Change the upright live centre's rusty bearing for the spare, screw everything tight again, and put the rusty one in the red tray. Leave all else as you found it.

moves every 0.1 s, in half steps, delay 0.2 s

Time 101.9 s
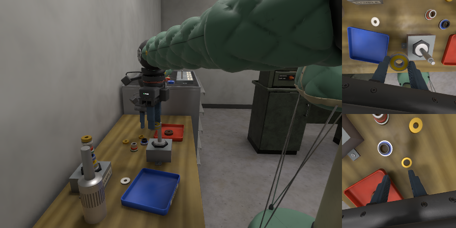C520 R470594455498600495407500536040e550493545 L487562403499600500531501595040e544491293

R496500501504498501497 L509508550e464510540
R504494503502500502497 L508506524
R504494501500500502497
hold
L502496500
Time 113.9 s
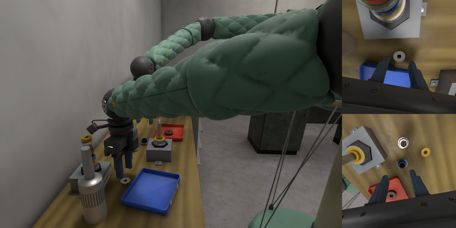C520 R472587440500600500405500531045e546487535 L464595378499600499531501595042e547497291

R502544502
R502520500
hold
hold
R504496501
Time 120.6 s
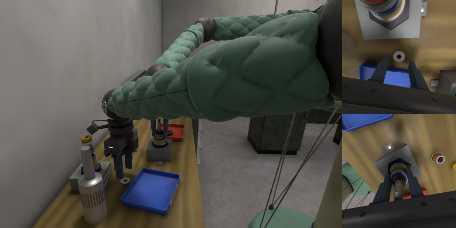C520 R489584417500600500405500531047e544486523 L464596378499600499531501595042e547498291

hold
R504492503
R502490502
R502474502
R502452500
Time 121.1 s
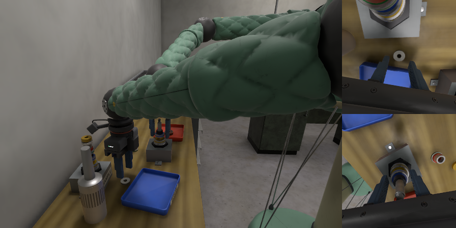C520 R489583417500600500405500531047e544485524 L464595378499600499531501595042e547498291

R502422500
R500404502
R484408509
R467428515
R443468523
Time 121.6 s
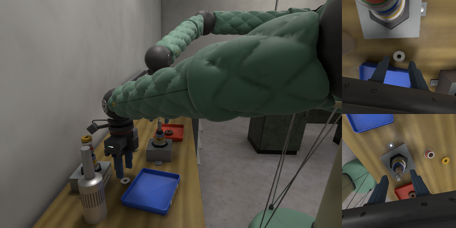C520 R487563418500600500405500531047e545475526 L464595378499600499531501595042e547498291

R426510528500500500497
R426548530
R432568527
R445580523
R458582519
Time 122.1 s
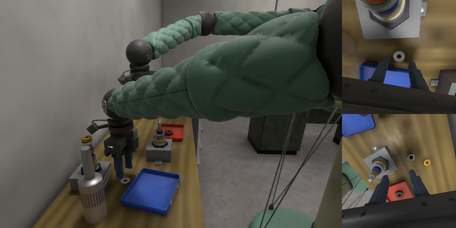C520 R470569424501600500405501531044e544481523 L464596378499600499531501595042e547498291

R476586512
R491580505e501562458
R498562502
R502540502
R502516500
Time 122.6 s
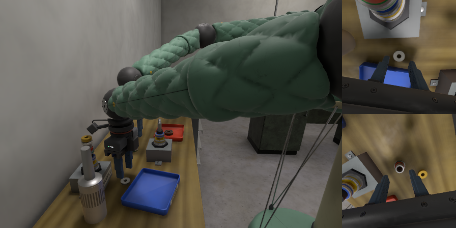C520 R463591427500600500405500531044e544494517 L464595378499600499531501595042e547498291

R504504501
hold
hold
R502520500
R502542502
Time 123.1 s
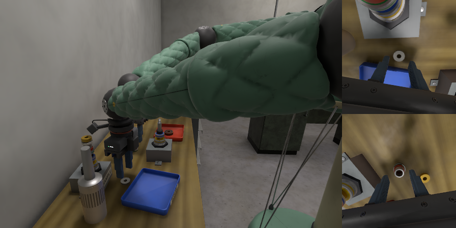C520 R463593427500600500405500531044e544496516 L464595378499600499531501595042e547498291

R504550501
R502536502
R504522503
R502506502
hold
